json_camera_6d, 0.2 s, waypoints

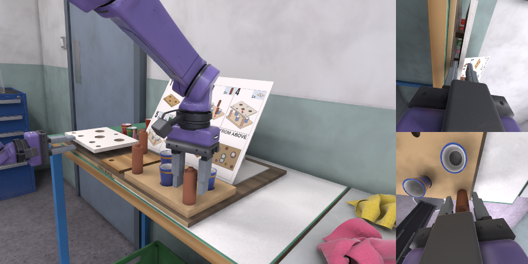R -16 106 533, -6 97 25, 89 16 -42, 47. L -416 35 845, 70 -14 70, 6 -97 -25, 22. Base. Camera 307, 6 -97 -25
{"right": {"position": [-0.016, 0.106, 0.533], "rotation": [0.449, -0.195, 0.872, 0.891, 0.162, -0.423], "gripper": 0.047}, "left": {"position": [-0.416, 0.035, 0.845], "rotation": [-0.714, -0.213, 0.666, 0.060, -0.968, -0.245], "gripper": 0.022}, "base": [0.000, 0.000, 0.000]}

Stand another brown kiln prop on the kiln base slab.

{"right": {"position": [-0.016, 0.106, 0.533], "rotation": [0.450, -0.196, 0.871, 0.891, 0.162, -0.424], "gripper": 0.052}, "left": {"position": [-0.416, 0.035, 0.845], "rotation": [-0.715, -0.213, 0.666, 0.060, -0.968, -0.245], "gripper": 0.022}, "base": [0.000, 0.000, 0.000]}
